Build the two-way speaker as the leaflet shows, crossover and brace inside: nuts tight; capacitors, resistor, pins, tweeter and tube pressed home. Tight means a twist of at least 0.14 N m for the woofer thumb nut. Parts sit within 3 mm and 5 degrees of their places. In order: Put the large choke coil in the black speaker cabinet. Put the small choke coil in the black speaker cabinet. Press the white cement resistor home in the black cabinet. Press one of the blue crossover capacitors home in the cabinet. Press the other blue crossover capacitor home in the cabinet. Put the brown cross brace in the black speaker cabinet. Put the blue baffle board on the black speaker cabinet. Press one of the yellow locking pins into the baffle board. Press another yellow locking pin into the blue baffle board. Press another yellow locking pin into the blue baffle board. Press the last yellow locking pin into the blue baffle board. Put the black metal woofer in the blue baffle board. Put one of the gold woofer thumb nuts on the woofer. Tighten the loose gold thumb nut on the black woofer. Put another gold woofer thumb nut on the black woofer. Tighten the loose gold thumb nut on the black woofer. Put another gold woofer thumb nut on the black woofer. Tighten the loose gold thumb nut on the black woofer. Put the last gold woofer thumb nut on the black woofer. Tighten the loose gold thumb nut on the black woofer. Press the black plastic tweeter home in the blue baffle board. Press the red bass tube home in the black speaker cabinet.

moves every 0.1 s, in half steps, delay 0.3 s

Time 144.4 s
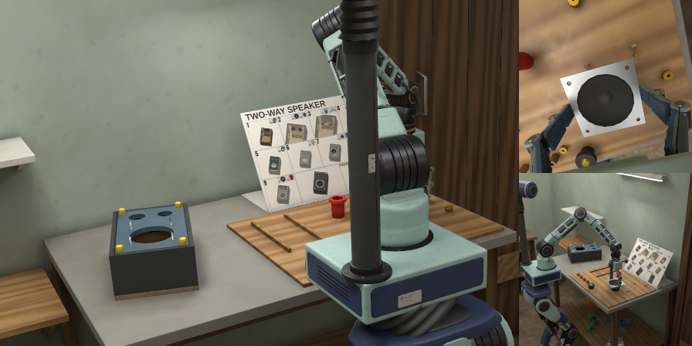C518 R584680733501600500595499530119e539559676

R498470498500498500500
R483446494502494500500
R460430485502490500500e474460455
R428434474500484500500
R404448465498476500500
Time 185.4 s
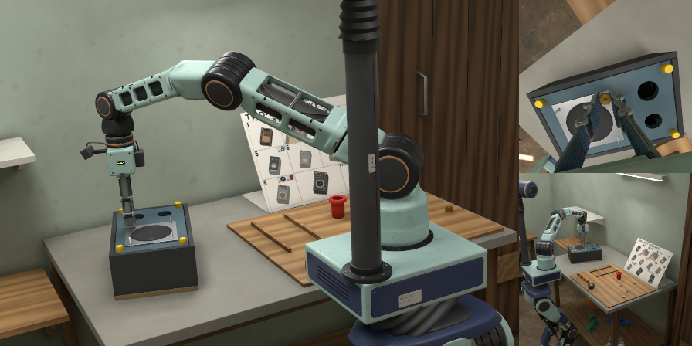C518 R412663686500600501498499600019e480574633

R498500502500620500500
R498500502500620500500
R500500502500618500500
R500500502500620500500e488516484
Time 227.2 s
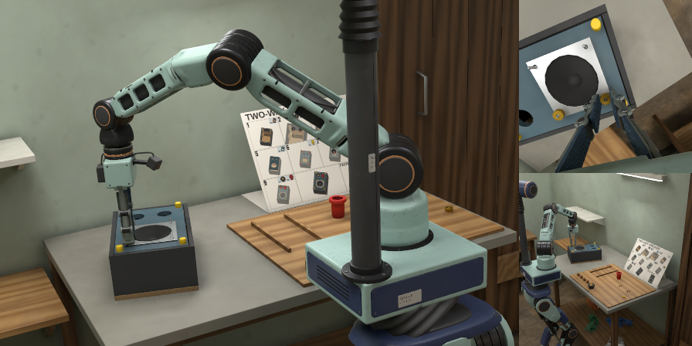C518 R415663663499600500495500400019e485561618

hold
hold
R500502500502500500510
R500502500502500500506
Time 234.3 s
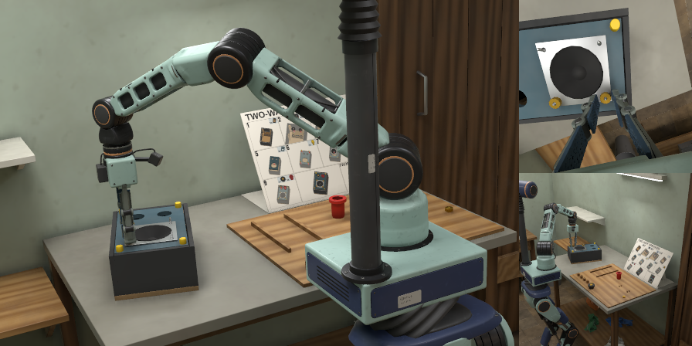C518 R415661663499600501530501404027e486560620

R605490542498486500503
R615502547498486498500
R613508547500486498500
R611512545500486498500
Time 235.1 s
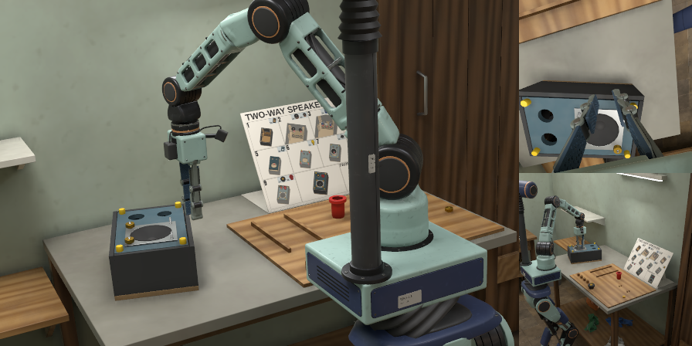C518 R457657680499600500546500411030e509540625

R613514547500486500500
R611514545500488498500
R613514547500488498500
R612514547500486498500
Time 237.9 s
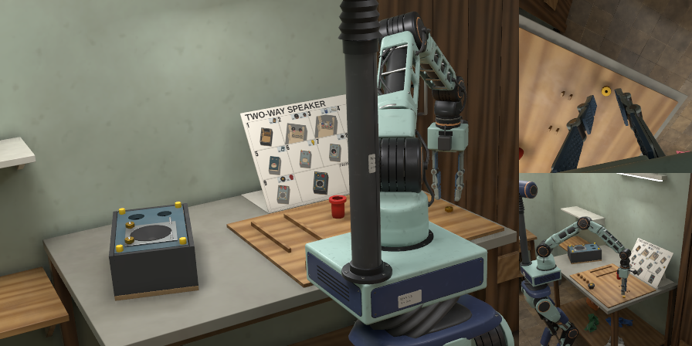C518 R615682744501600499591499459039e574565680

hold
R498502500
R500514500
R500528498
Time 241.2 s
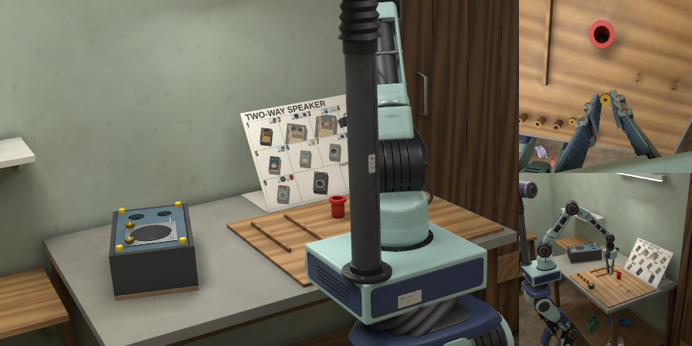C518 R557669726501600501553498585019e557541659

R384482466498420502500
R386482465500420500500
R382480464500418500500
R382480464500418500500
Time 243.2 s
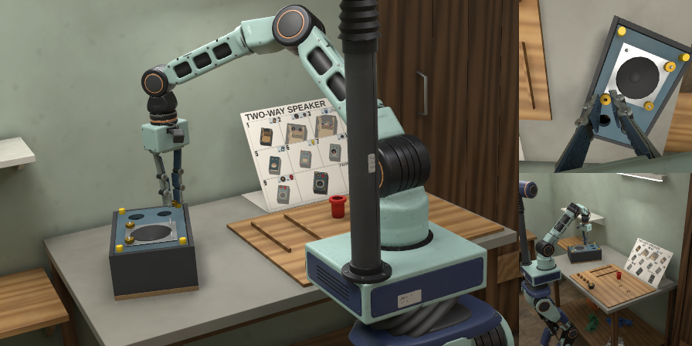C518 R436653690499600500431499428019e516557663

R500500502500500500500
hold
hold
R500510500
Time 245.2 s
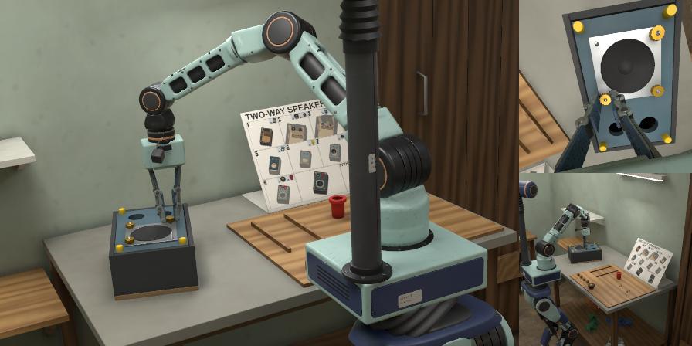C518 R435662689499600500401499486019e512558662

R498502500500618500500
R498502500500620500500
R498502500500620500500
R498502500500618500500
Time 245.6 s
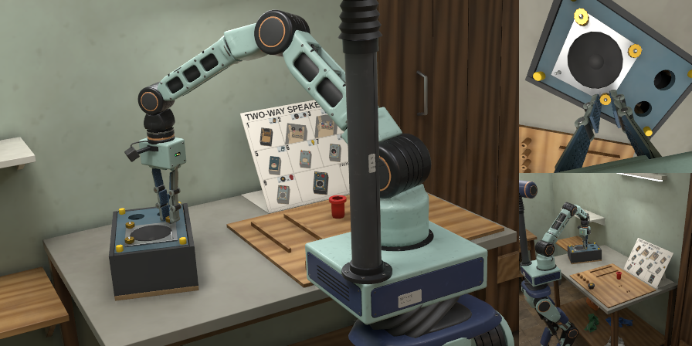C518 R435662689499600501427499569019e508556656

R498502500500618500500
R500500500500618500500
R500500500500620500500
R500500500500618500500
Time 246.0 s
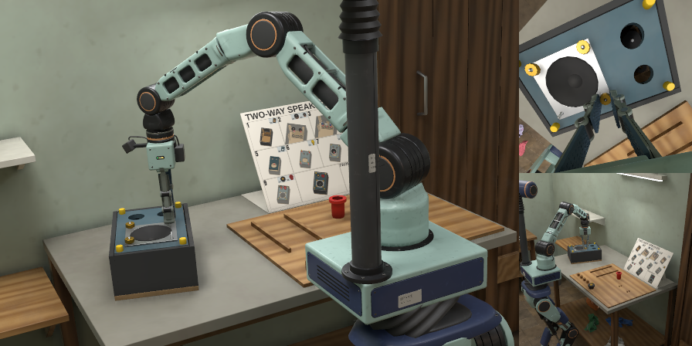C518 R435663690500600501508499600019e504555650

R500500500500618500500
R500500500500620500500
R500500500500620500500
R500500500500618500500
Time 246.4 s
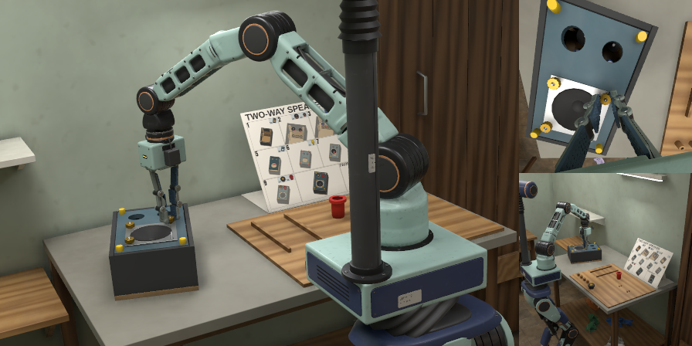C518 R435663690500600500588500547019e500555643

R500500500500618500500
R500500500502616500500
R500500498502618500500
R500500498500618500500e478508469
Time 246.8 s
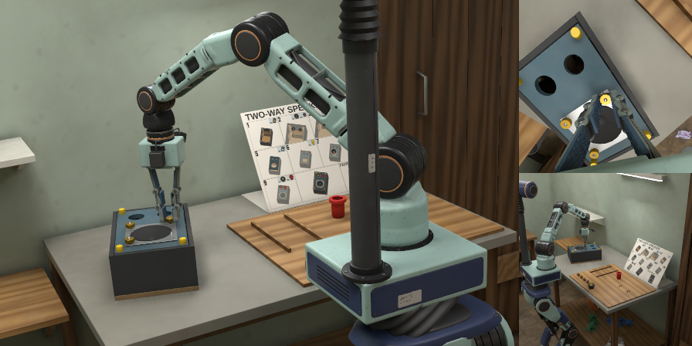C518 R435663690500600500595500470019e497555639

R500500498500620500500
R500500498500618500500
R500500498500620500500
R500500498500618500500
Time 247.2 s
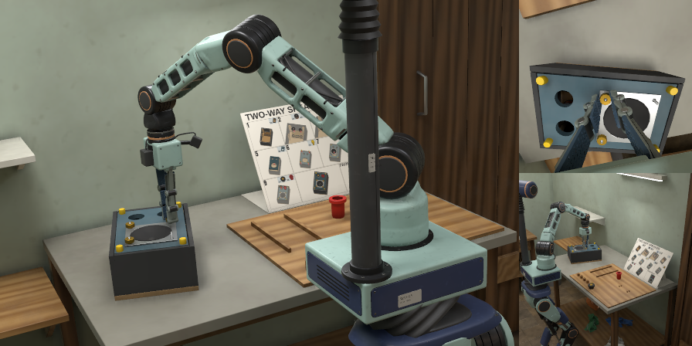C518 R435663690500600500527500404019e492557632

R498500498500606500500
R498500498500564498500
R498500500500522500500
R500500500500504500500
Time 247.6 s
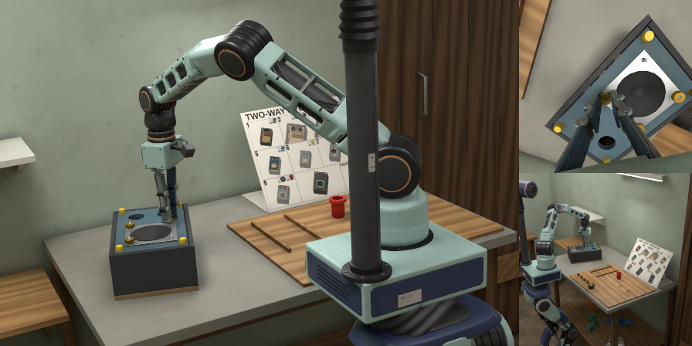C518 R436663690499600500452500412019e489558628

hold
hold
R498500500500500500510
R498500500500500500506
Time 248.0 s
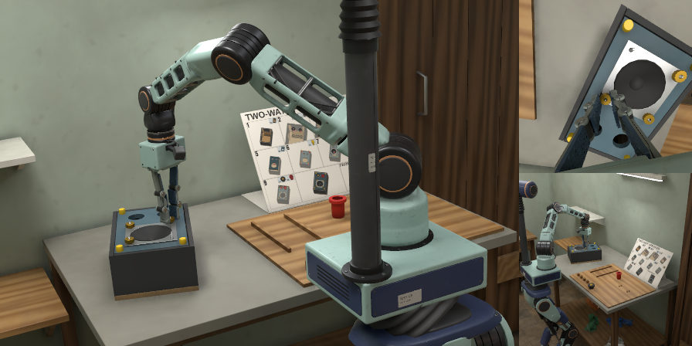C518 R436663690500600501436500423019e488560626

R500500500
hold
R502500500500492500500
R500496500500450500500
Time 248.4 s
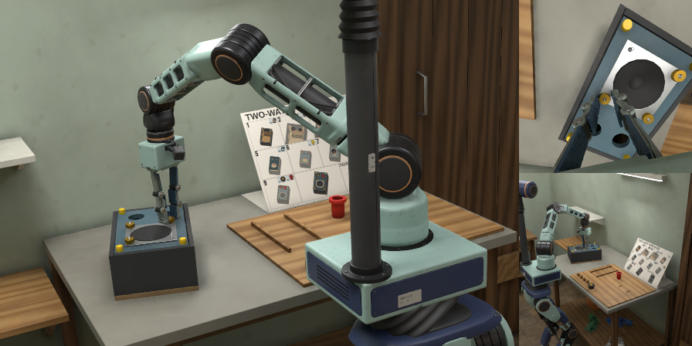C518 R435663690500600501436500423026e487560626

R500492500500406500500
R500492502500386500500
R500496500500382500500
R500500500500380500500
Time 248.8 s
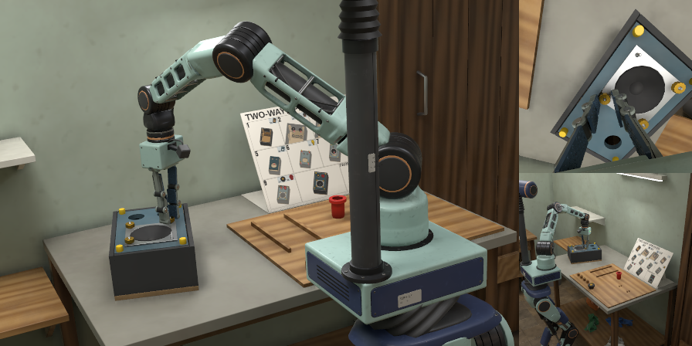C518 R435662690500600501458500409026e488559627

R500500500500382500500
R500498502500382500500
R500500500500382500500
R500500500500382500500
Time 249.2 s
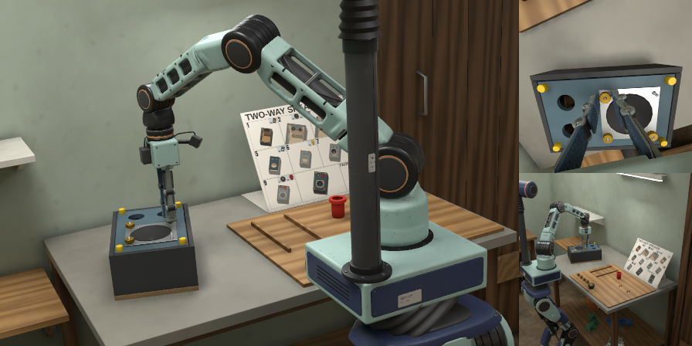C518 R435662690500600501544500410026e493556632

R500500500500380500500
R500500502500380500500
R500500500500384500500
R500500500500382500500
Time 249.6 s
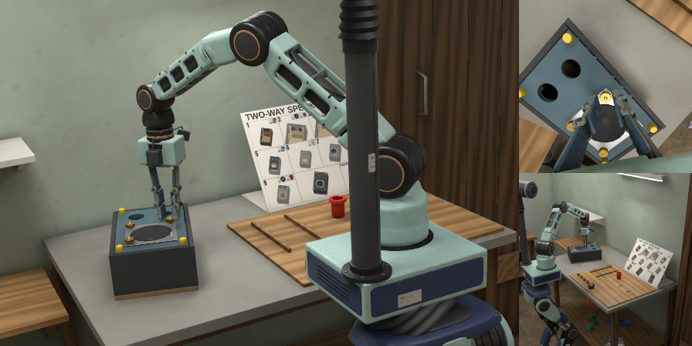C518 R435661690500600501598500478026e497554637

R500500500500382498500
R500500500500382498500
R500500500500380500500
R500502500498382500500
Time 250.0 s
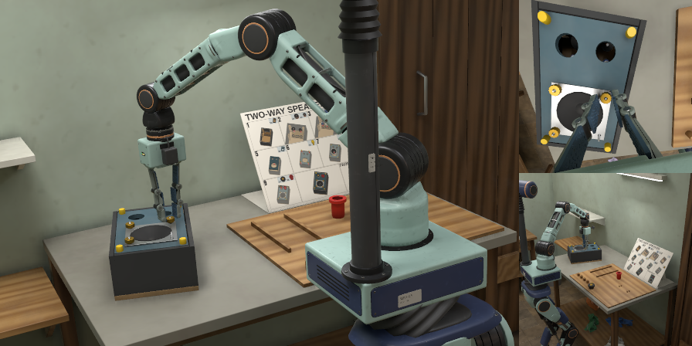C518 R435661690500600501579500562026e501554643

R500500500500380500500
R500500500500382500500
R500500498500382500500
R500500500500380500500
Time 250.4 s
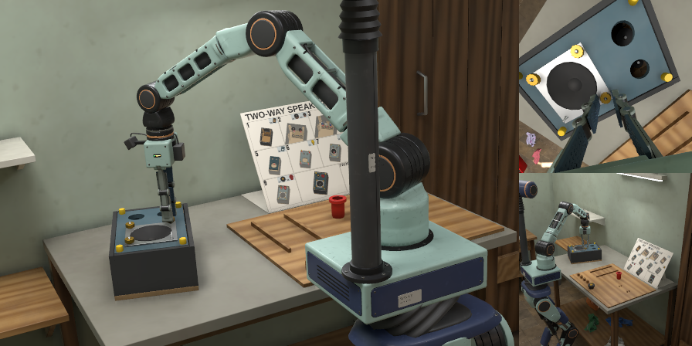C518 R435661690499600501500499600026e504554649

R500500500500382500500
R502500500500382500500
R502504500500386500500
R500506500500416500500
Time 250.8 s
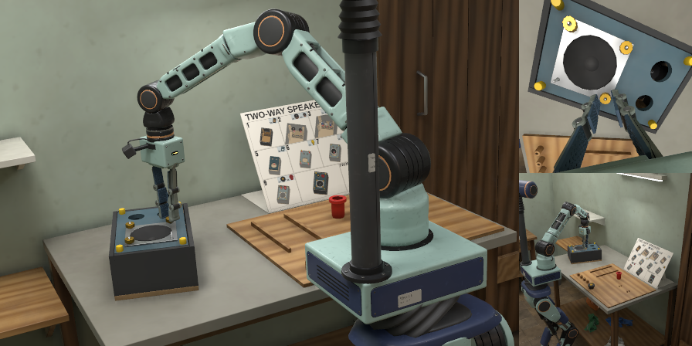C518 R435661689499600501423499563026e508555655

R500508500500450500484
R500506500500478500500
hold
R498500500500500500500
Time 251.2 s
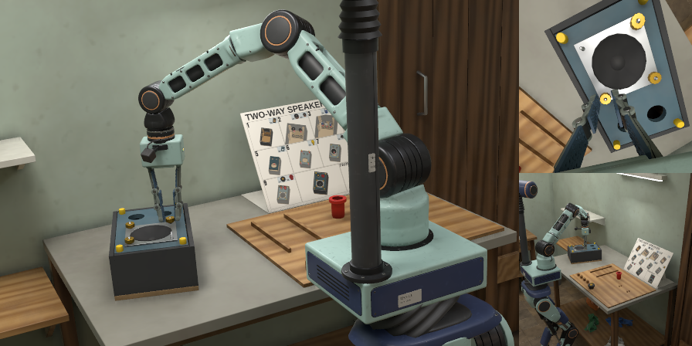C518 R435662689499600500400499494024e511558660

R498500500500500500500
hold
hold
R498500500500550500500
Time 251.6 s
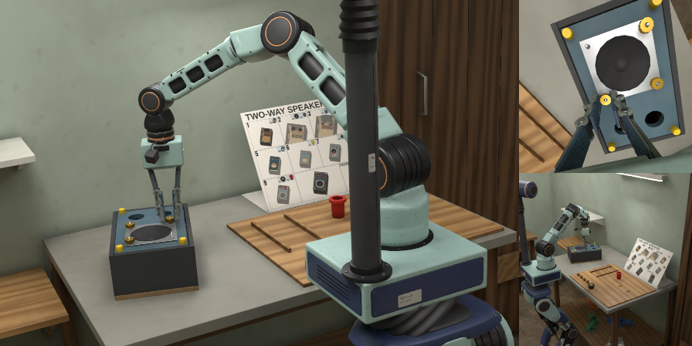C518 R435662689499600500400499490019e511558661

R498502500500600500500
R498502500500618500500
R498502500500618500500
R500502500500618500500
R500502500500618500500
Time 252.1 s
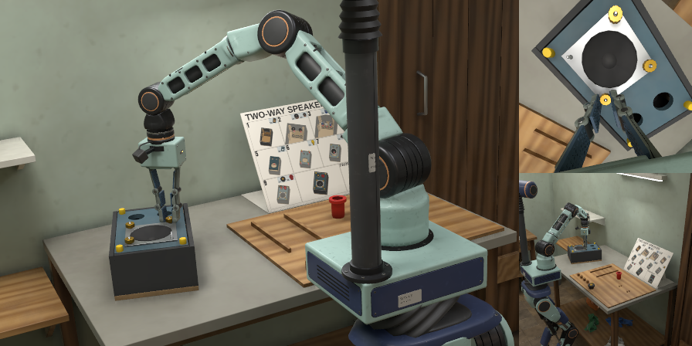C518 R435662689499600500412499547019e509556657

R500502500500620500500
R500502500500620500500
R500502500500618500500e477498467
R500502500500618500500
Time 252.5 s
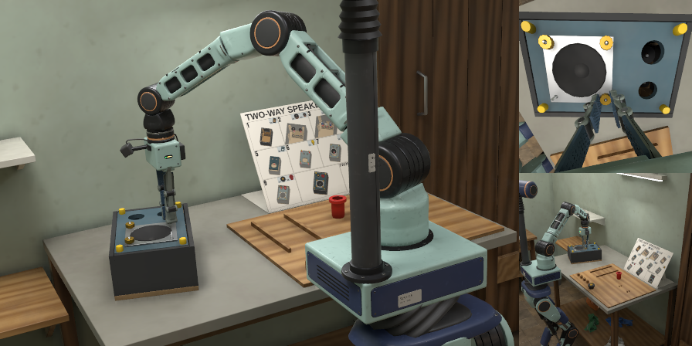C518 R435663689499600500470499596019e506555653

R500502500500618500500
R500502500500618500500
R500502500500618500500
R500502498500618500500
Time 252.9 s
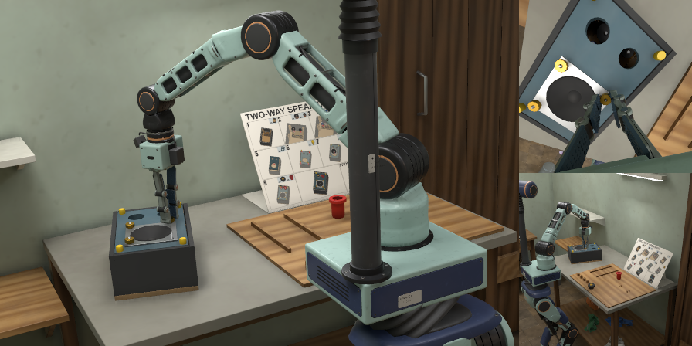C518 R435663690500600501556500583019e502554646

R500502498500618500500
R500502498500620500500
R500502498500618500500
R500502498500618500500
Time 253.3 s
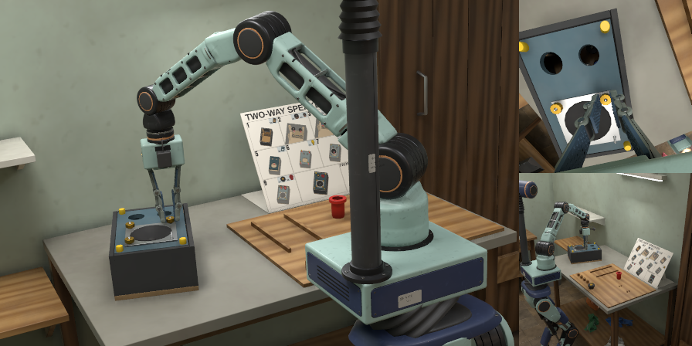C518 R435663690500600501600500508019e498555641

R498502498500618500500
R498502498500620500500
R498502498500618500500
R498502498500620500500
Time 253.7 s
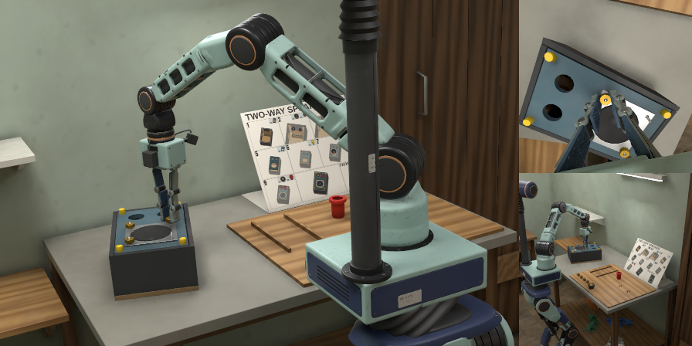C518 R435663690500600500560500420019e494556634

R498502498500618500500
R498502498500614500500
R498500498500582500500
R498500500500548500500
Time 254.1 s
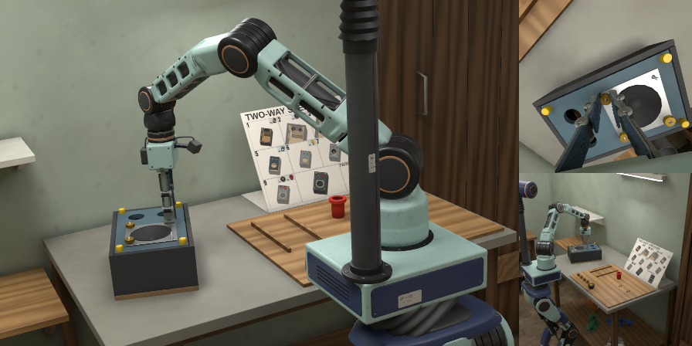C518 R436663690500600500487500401019e491558630

R498500500500524500500
hold
hold
R498500500500500500510
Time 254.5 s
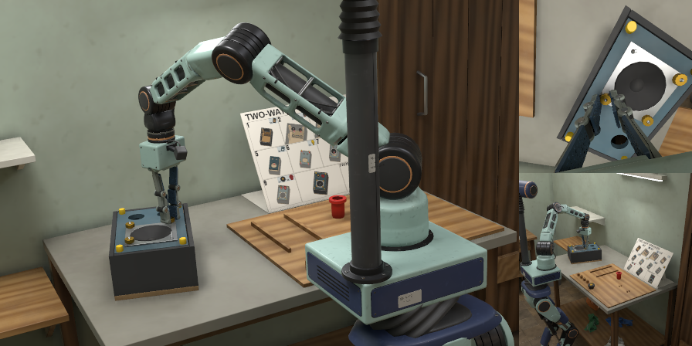C518 R436663690500600501437500423019e488560626

R498500500500500500506
hold
R500502500500498500500
R500500500500490500500
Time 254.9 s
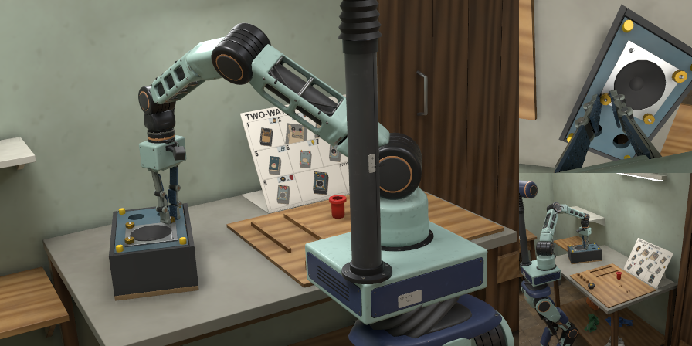C518 R435663690500600501436500423022e488560626

R500496500500450500500
R500492502500406500500
R503492504500384500500
R502496500500380500500
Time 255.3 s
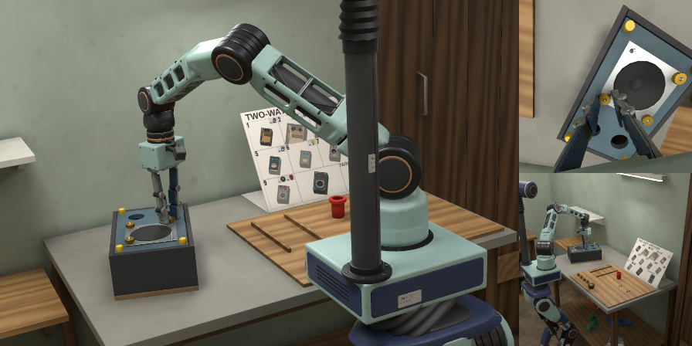C518 R435663690500600501442500419026e488560626

R500498500500380500500
R500500500500380500500e515492520
R500500502500382500500
R500500500500382500500
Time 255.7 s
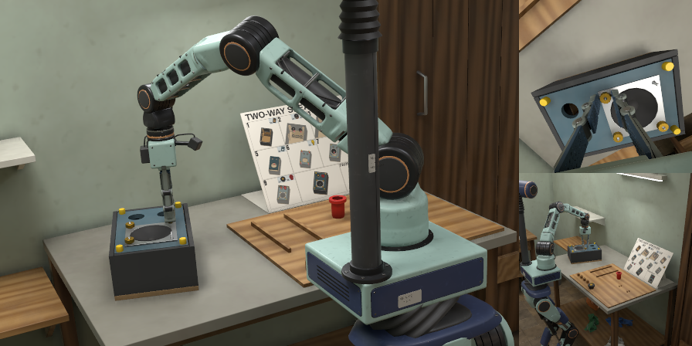C518 R435662690500600501523500403026e492557631

R500500500500380500500
R500500500498380500500
R498500500500380500500
R498500500500380500500
